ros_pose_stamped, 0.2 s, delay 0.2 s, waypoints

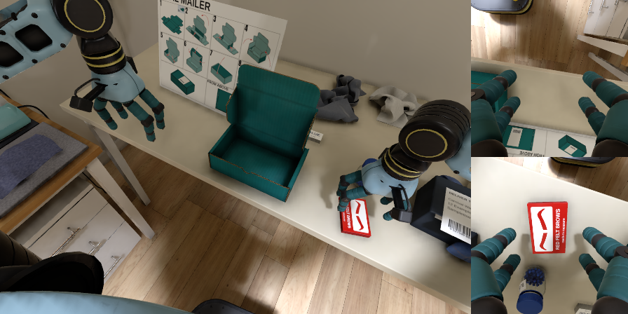R 431 -154 848, 0 0 -100, -13 99 0, 76, tips 18 -46 131, 19 46 131, -19 46 131, -19 -46 131. L 384 343 959, 0 0 -100, -1 100 0, 75, tips 18 46 131, 19 -46 131, -19 -46 131, -19 46 132. Base. Head 20 52. Camera 124 27 1300, 58 21 -79, 34 -94 0
right_pose: {position: {x: 0.4308, y: -0.1538, z: 0.8477}, orientation: {x: 0.067, y: -0.998, z: 0.000, w: 0.001}}
right_gripper: {position: 0.0758}
right_thumb: {thumb_x: 0.0181, thumb_y: -0.0460, thumb_z: 0.1313}
right_index: {index_x: 0.0186, index_y: 0.0459, index_z: 0.1310}
right_middle: {middle_x: -0.0186, middle_y: 0.0459, middle_z: 0.1313}
right_ring: {ring_x: -0.0186, ring_y: -0.0459, ring_z: 0.1311}
left_pose: {position: {x: 0.3838, y: 0.3432, z: 0.9591}, orientation: {x: 0.003, y: -1.000, z: -0.001, w: 0.001}}
left_gripper: {position: 0.0751}
left_thumb: {thumb_x: 0.0181, thumb_y: 0.0458, thumb_z: 0.1308}
left_index: {index_x: 0.0186, index_y: -0.0456, index_z: 0.1315}
left_middle: {middle_x: -0.0186, middle_y: -0.0456, middle_z: 0.1313}
left_ring: {ring_x: -0.0186, ring_y: 0.0458, ring_z: 0.1315}
base: {forward: 0.0000, left: 0.0000, turn_left: 0.000}
head: {pan: 0.351, tilt: 0.907}

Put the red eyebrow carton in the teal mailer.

right_pose: {position: {x: 0.4299, y: -0.1571, z: 0.8081}, orientation: {x: 0.065, y: -0.998, z: 0.000, w: 0.001}}
right_gripper: {position: 0.0768}
right_index: {index_x: 0.0186, index_y: 0.0463, index_z: 0.1310}
right_middle: {middle_x: -0.0186, middle_y: 0.0463, middle_z: 0.1313}
right_ring: {ring_x: -0.0186, ring_y: -0.0465, ring_z: 0.1317}
left_pose: {position: {x: 0.3836, y: 0.3440, z: 0.9588}, orientation: {x: 0.004, y: -1.000, z: 0.002, w: 0.001}}
left_thumb: {thumb_x: 0.0181, thumb_y: 0.0459, thumb_z: 0.1308}
left_index: {index_x: 0.0186, index_y: -0.0454, index_z: 0.1312}
left_middle: {middle_x: -0.0186, middle_y: -0.0456, middle_z: 0.1311}
left_ring: {ring_x: -0.0186, ring_y: 0.0453, ring_z: 0.1314}
base: {forward: -0.0001, left: 0.0000, turn_left: 0.001}
head: {pan: 0.348, tilt: 0.906}
